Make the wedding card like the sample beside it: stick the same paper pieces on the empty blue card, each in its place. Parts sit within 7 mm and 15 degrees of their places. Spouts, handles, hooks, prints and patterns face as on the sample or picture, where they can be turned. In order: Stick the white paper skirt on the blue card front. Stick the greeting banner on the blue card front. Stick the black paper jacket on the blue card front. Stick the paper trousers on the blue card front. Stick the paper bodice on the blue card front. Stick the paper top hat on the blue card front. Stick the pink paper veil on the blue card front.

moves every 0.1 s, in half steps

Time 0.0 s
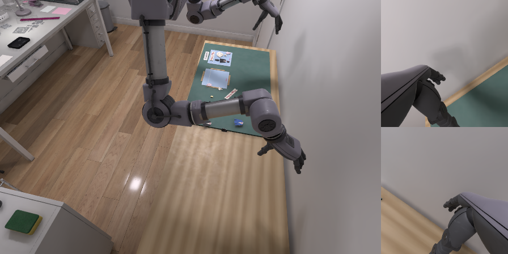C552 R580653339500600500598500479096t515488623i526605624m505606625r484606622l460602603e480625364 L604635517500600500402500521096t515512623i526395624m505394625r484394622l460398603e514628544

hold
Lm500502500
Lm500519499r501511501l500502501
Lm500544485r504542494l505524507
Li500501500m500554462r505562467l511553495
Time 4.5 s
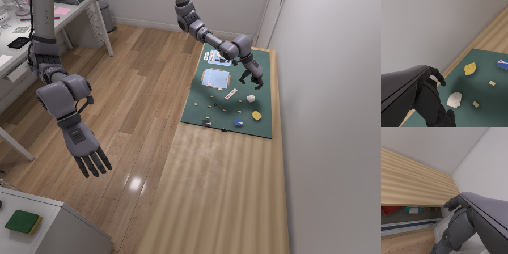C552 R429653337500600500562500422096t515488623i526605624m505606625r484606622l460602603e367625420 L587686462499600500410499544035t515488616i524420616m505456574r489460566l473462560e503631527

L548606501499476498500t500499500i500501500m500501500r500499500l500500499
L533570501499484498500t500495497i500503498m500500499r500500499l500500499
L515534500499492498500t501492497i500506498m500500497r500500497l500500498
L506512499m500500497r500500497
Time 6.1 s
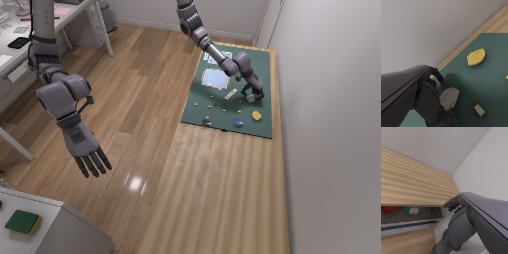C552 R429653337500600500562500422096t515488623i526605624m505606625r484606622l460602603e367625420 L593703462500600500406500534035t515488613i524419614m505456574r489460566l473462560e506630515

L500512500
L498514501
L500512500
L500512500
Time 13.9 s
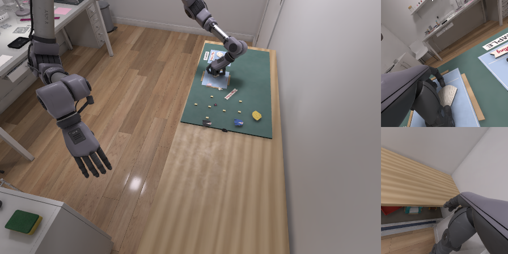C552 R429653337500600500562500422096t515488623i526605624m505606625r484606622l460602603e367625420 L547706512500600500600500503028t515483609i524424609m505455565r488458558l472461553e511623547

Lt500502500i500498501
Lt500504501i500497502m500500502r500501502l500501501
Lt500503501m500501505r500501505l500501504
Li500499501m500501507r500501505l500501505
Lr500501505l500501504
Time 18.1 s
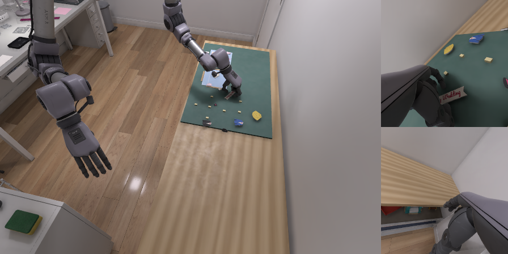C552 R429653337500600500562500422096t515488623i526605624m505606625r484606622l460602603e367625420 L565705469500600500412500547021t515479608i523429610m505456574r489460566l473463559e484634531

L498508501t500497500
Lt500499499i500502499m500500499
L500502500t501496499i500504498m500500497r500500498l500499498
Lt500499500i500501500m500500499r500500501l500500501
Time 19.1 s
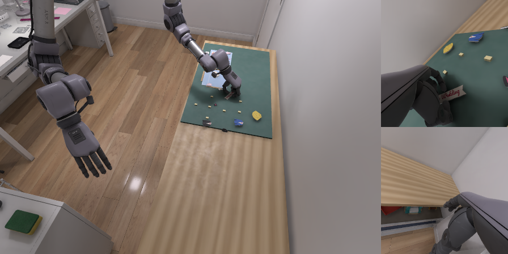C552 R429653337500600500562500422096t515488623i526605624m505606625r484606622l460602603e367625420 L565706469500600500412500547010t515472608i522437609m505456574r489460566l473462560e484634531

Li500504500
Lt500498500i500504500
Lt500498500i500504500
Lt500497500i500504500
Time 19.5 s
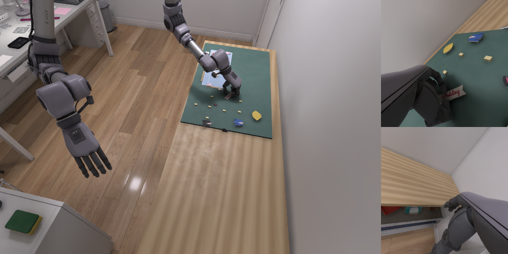C552 R429653337500600500562500422096t515488623i526605624m505606625r484606622l460602603e367625420 L565706469500600500412500547005t516469608i522442609m505456574r489460566l473462560e484634531

Lt500496500i500504500
Lt500499500i500504500
Lt500501500i500504501
Li500504501
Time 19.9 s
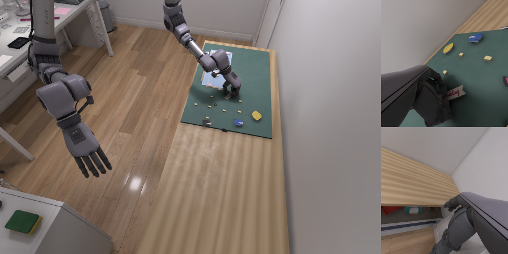C552 R429653337500600500562500422096t515488623i526605624m505606625r484606622l460602603e367625420 L565706469500600500412500547002t515468609i521446609m505456574r489460566l473462560e484634531

Lt500498500i500501500
Lt501494498i500502498m500500499r500500498l500500499
Lt501492498i500503498m500500497r500500497l500500497
Lt501494498r500500497
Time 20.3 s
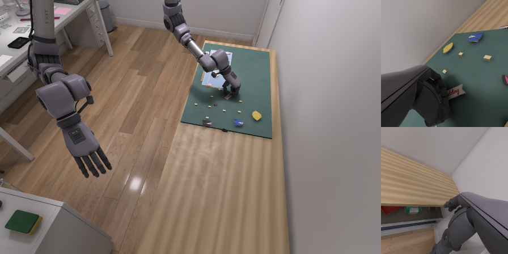C552 R429654337500600500562500422096t515488623i526605624m505606625r484606622l460602603e367625420 L564706469500600501412499547000t516466608i521450608m505456572r489460564l473462558e484634531

Lm500500497r500500497l500500497
Lt500495498m500500497r500500497l500500498
Lm500500497r500500497l500500498
Lm500500497r500500497l500500498
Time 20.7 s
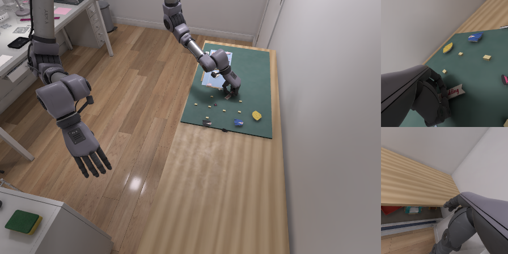C552 R429654337500600500562500422096t515488623i526605624m505606625r484606622l460602603e367625420 L564706469500600501412499547000t515466608i521451608m505456568r489460560l473462555e484634531

Lm500500497r500499498l500499498
Lm500500497r500499498
L502500499m500499498l500499499
Lm500499498r500499499l500499499
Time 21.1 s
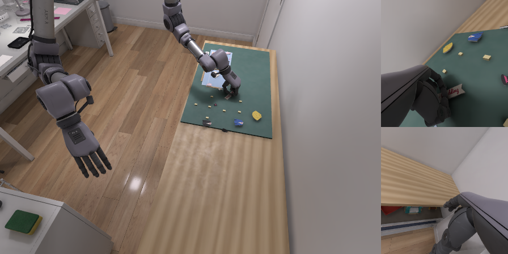C552 R429654337500600500562500422096t515488623i526605624m505606625r484606622l460602603e367625420 L564706469500600501412499547000t515465608i521451608m505456565r488459558l473461553e484634531

Lt501495499i500502500
Lt501495499
hold
Lt500498499i500497500m500501502r500500501l500500501
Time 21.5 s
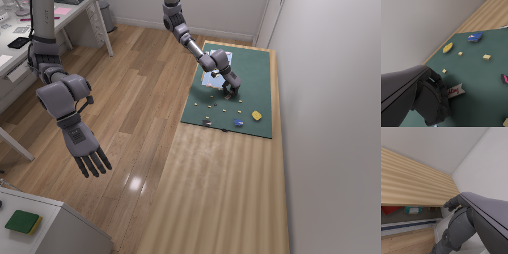C552 R429654337500600500562500422096t515488623i526605624m505606625r484606622l460602603e367625420 L564706469500600501412499547000t515464608i521452608m505455564r488458557l472461552e484634531

L506498498t500505501i501488502m500501505r500501505l500501504
Lt500510501i502482502m500501509r500501505l500501505
Lt500511501i502483501r500501506l500501505
Lt500507500i501489500m500500505r500501505
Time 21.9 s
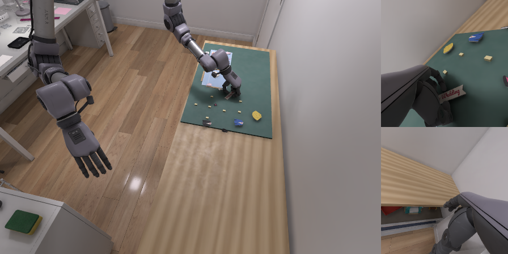C552 R429653337500600500562500422096t515488623i526605624m505606625r484606622l460602603e367625420 L565706469500600500412500547012t515473609i523435610m505457572r489459563l473462558e484634531

Lt500502499i500496500r500501503l500501502
hold
Li500501500
hold
L500498500
L500496500
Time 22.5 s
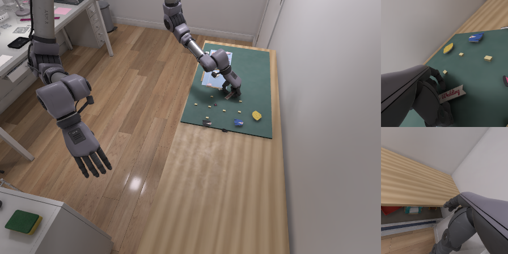C552 R429653337500600500562500422096t515488623i526605624m505606625r484606622l460602603e367625420 L565706469500600500412500547016t515475608i523432609m505457574r489460566l473463560e484634531

L500494500
L500488500
L500482500
L500480500
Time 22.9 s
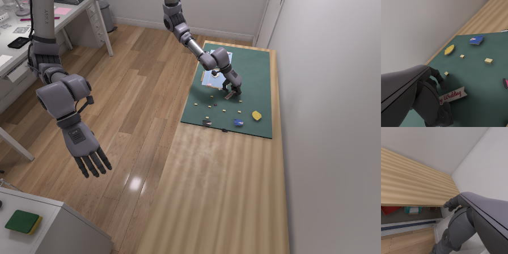C552 R429653337500600500562500422096t515488623i526605624m505606625r484606622l460602603e367625420 L565703469500600500412500547016t515475608i523432609m505457574r489460566l473463560e484634532

L500480500
L502484499
hold
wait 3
L502500499500498500500
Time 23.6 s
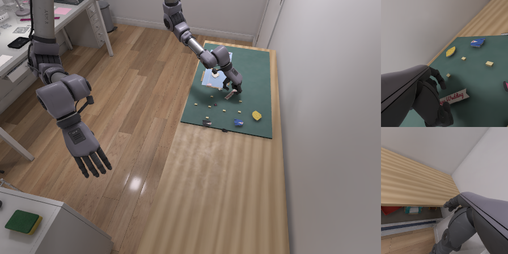C552 R429653337500600500562500422096t515488623i526605624m505606625r484606622l460602603e367625420 L565700469500600500412500547016t515475608i523432609m505457574r489460566l473463560e484633533

L503500501
hold
hold
hold
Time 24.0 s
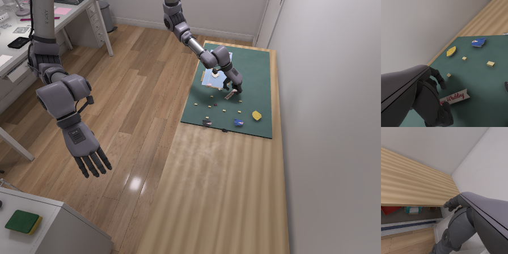C552 R429653337500600500562500422096t515488623i526605624m505606625r484606622l460602603e367625420 L565700469500600500411500546016t515475608i523432609m505457574r489460566l473463560e484633533

L500510500
L500520500
L500524500
L500520500
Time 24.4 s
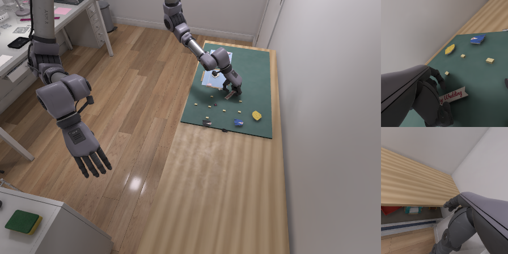C552 R429653337500600500562500422096t515488623i526605624m505606625r484606622l460602603e367625420 L565704469500600500411500546016t515475608i523432609m505457574r489460566l473463560e484634532

L500514500
L500508500
L500504500
hold
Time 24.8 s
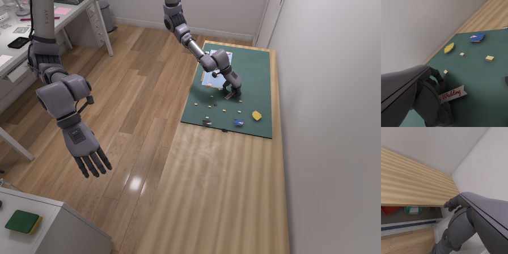C552 R429653337500600500562500422096t515488623i526605624m505606625r484606622l460602603e367625420 L565706469500600500411500546016t515475608i523432609m505457574r489460566l473463560e485634531

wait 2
Lt500497500i500503500
L500502500t500496500i500505500
hold
Lt500497500i500505500
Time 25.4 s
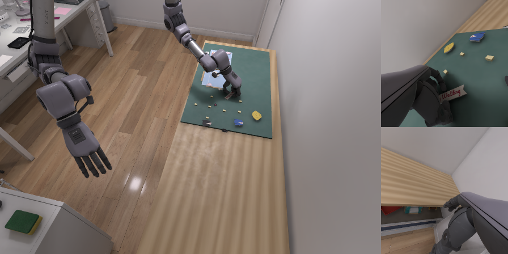C552 R429653337500600500562500422096t515488623i526605624m505606625r484606622l460602603e367625420 L565706469500600500411500546010t515472608i522436609m505457574r489460566l473463560e485634531

Li500505500
Lt500498500i500505500
Lt500498500i500505500
Lt500501500i500501500
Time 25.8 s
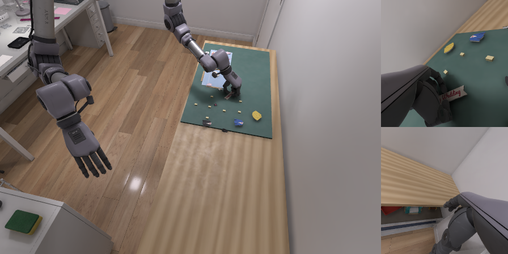C552 R429653337500600500562500422096t515488623i526605624m505606625r484606622l460602603e367625420 L565706469500600500411500546006t515470609i522441610m505457574r489460566l473463560e485634531

Lt501498498i500503498m500500498r500500498l500500499
Lt501496498m500500497r500500497l500500497
Lt501494498i500504498m500500497r500500497
Lm500500497r500500497l500500497
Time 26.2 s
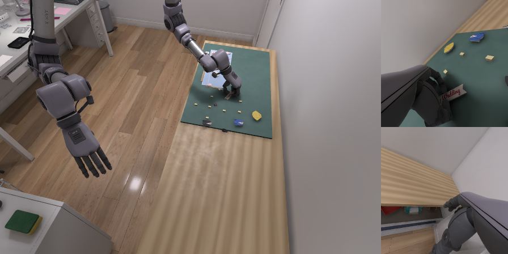C552 R429653337500600500562500422096t515488623i526605624m505606625r484606622l460602603e367625420 L565706469500600500411500546006t516470608i522441610m505457572r489460563l473463557e485634531

Lm500500497r500500497l500500498
Lm500500497r500500497l500500498
Li500505498m500500497r500500497l500499498
hold
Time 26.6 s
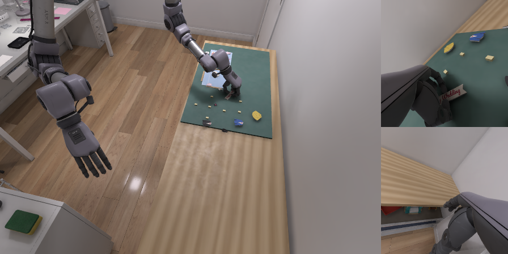C552 R429653337500600500562500422096t515488623i526605624m505606625r484606622l460602603e367625420 L565706469500600500411500546006t516470608i522441610m505457567r489460559l473462554e485634531

Lm500500497r500499498l500499498
hold
hold
L500494500t500495498m500499499r500498499l500499499
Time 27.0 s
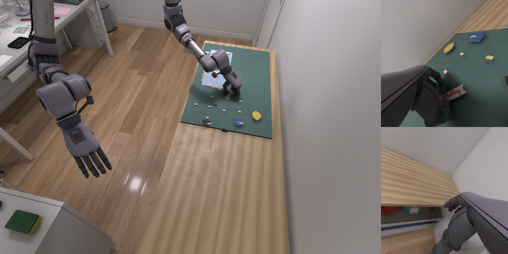C552 R429653337500600500562500422096t515488623i526605624m505606625r484606622l460602603e367625420 L565706469500600500411500546006t516470608i522441610m505457565r488459558l473461552e485634531

L499486503
L496474506498498501500
L488468514498494501500
L472470536500486500500
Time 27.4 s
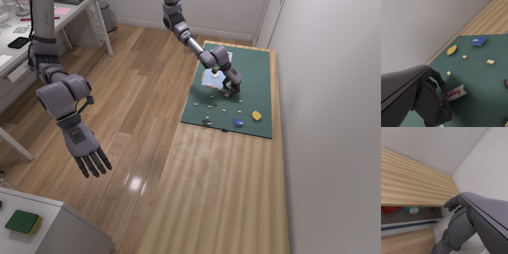C552 R429653337500600500562500422096t515488623i526605624m505606625r484606622l460602603e367625420 L564700471500600500410500544007t515470608i522441610m505456564r488457557l472461552e483633534

L452480560502478499500
L430488585500470500500
L419492600500464500500
L413502607500460500500
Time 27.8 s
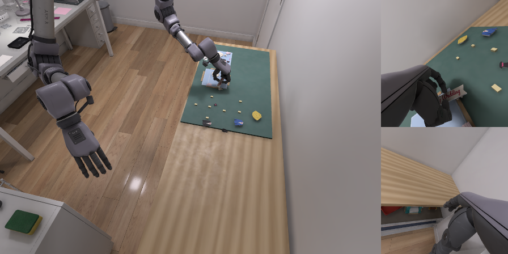C552 R429654337500600500562500422096t515488623i526605624m505606625r484606622l460602603e367625420 L550698489500600500403500523007t515470608i522441610m505456564r488457557l472461552e470630547

L414512604500460500500
L423520594500466500500
L439520576500472500500
L461516547500482500500
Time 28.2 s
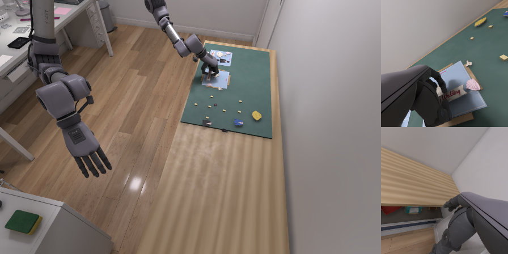C552 R429654337500600500562500422096t515488623i526605624m505606625r484606622l460602603e367625420 L537701505500600500400500502007t515470608i522441610m505456564r488457557l472461552e457622558

L478510525500490500500
L492504508
hold
hold
hold
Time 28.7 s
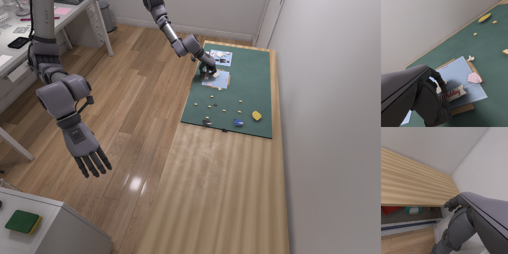C552 R429653337500600500562500422096t515488623i526605624m505606625r484606622l460602603e367625420 L534702509500600499400500498007t515470608i522441610m505456564r488457557l472461552e455621560

L501500497501504502500
L501500493501506502500
L502498490500508500500
L501500491500508500500
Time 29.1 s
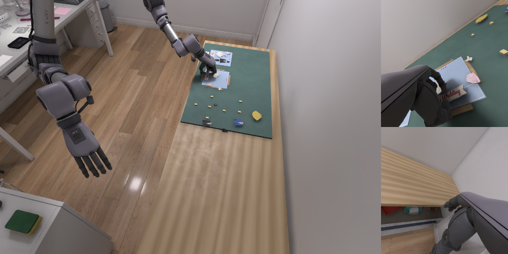C552 R429653337500600500562500422096t515488623i526605624m505606625r484606622l460602603e367625420 L534702507500600500400500501007t515470608i522441610m505456564r488457557l472461552e455621560

L500504496500506500500
L501510497
L500512500
L500512500
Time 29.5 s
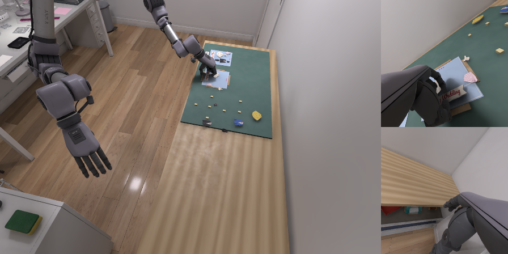C552 R429653337500600500562500422096t515488623i526605624m505606625r484606622l460602603e367625420 L534704507500600500400500504007t515470608i522441610m505456564r488457557l472461552e455622559

L500510500
L500510500
L498510501
L498510501
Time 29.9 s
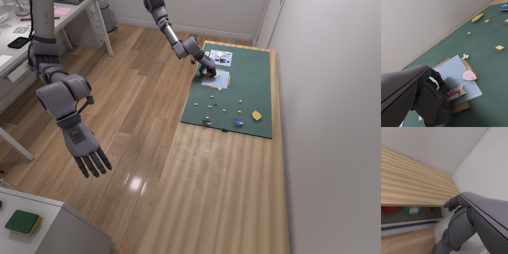C552 R429653337500600500562500422096t515488623i526605624m505606625r484606622l460602603e367625420 L534705507500600500400500504007t515470608i522441610m505456564r488457557l472461552e456622558

hold
hold
hold
hold
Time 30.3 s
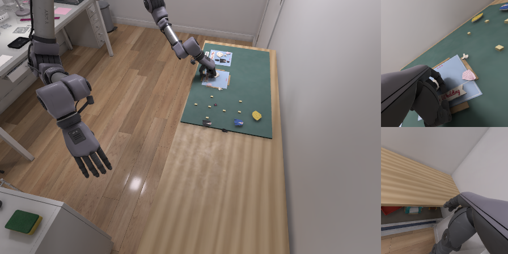C552 R429654337500600500562500422096t515488623i526605624m505606625r484606622l460602603e367625420 L534706507500600500400500504007t515470608i522441610m505456564r488457557l472461552e456622558

hold
hold
hold
L499506503
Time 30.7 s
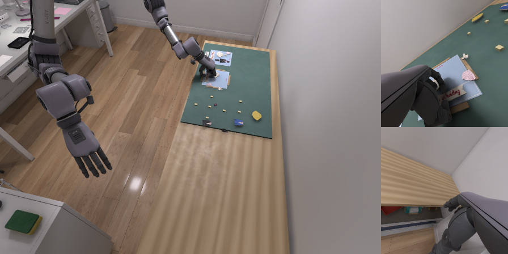C552 R429654337500600500562500422096t515488623i526605624m505606625r484606622l460602603e367625420 L534706507500600500400500504007t515470608i522441610m505456564r488457557l472461552e456622558

hold
Lt502495499i500505497
L496506502
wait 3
L498504501
L500500500
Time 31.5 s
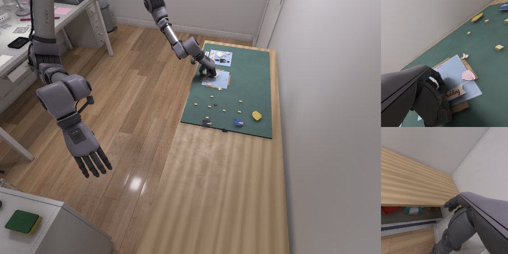C552 R429654337500600500562500422096t515488623i526605624m505606625r484606622l460602603e367625420 L534706507500600500400500504007t515470608i522441609m505456564r488457557l472461552e456622558

hold
hold
L498506501
L499512503
hold
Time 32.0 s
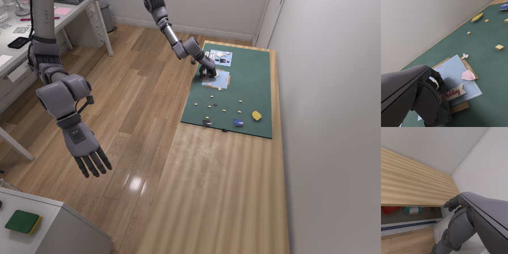C552 R429653337500600500562500422096t515488623i526605624m505606625r484606622l460602603e367625420 L534706507500600500400500504007t515471608i522441609m505456564r488457557l472461552e456622558

hold
L496510502
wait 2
L498506501
L500502500
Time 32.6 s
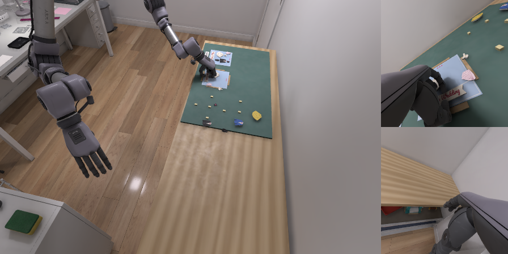C552 R429654337500600500562500422096t515488623i526605624m505606625r484606622l460602603e367625420 L534706507500600500400500504007t515471608i522441609m505456564r488457557l472461552e456622558

L500500500
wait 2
Lt502496499i500504498
Lt501499500i500501500
Lt500501500i500499500
hold
Lt500502500i500498500
hold
Lt500504500i500497500
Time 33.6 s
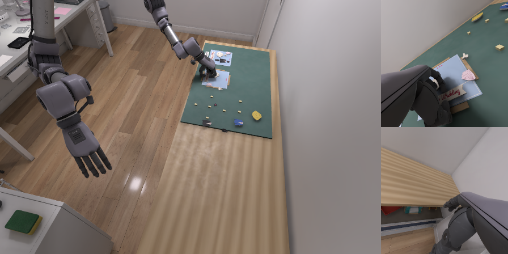C552 R429653337500600500562500422096t515488623i526605624m505606625r484606622l460602603e367625420 L534706507500600500400500504009t515472608i522440609m505456564r488457557l472461552e456622558

Lt501506500i501492500m500501504r500501504l500501503
Lt500508500i501489500m500500506r500502506l500501505
Lt500510501i501488500m500500506r500502507
Lt500510505i501489503m500500505l500501504
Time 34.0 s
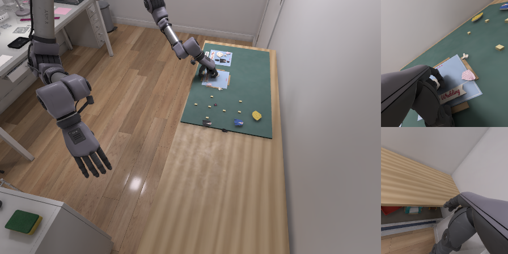C552 R429653337500600500562500422096t515488623i526605624m505606625r484606622l460602603e367625420 L534706507500600500400500504026t515483609i523426609m505456571r489460564l473462557e456622558

Li501491505m500500504r500501503l500501503
Lt501506504
Lt501506504i500498501r500500501l500500501
Lt501507504
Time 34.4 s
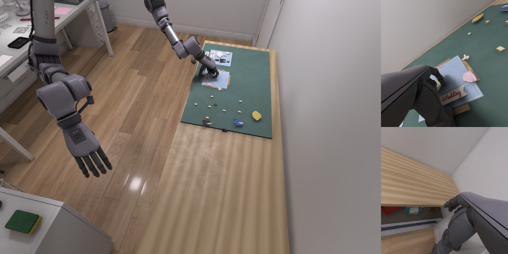C552 R430654337500600500562500422096t515488623i526605624m505606625r484606622l460602603e367625420 L535705507500600499400500504031t515484612i524420614m505456574r489460566l473462559e456622558

Lt501508503
Lt501509503
L494506501t501509503
L494504501t501510503
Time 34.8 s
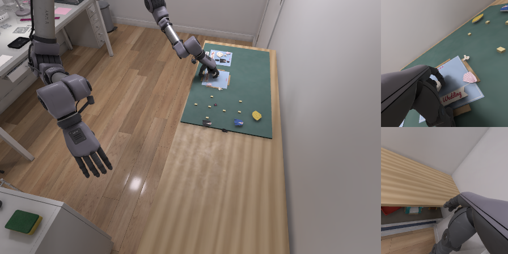C552 R430654337500600500562500422096t515488623i526605624m505606625r484606622l460602603e367625420 L535705507499600499400499504033t515486613i524420613m505456574r489460566l473462559e456622559

L494498501t501511502
L494490502
L499482503500496500500
L508474503499488498500t499496498
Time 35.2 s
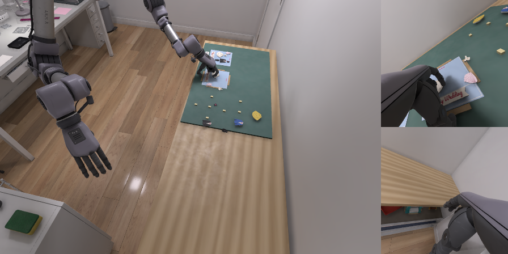C552 R429654337500600500562500422096t515488623i526605624m505606625r484606622l460602603e367625420 L534702507499600499400499502042t516495615i524420613m505456574r489460566l473462559e456621559

L519478505499470498500t499493498
L528488510502450499500
L538494512503430501500t500497499
L543498514503418501500
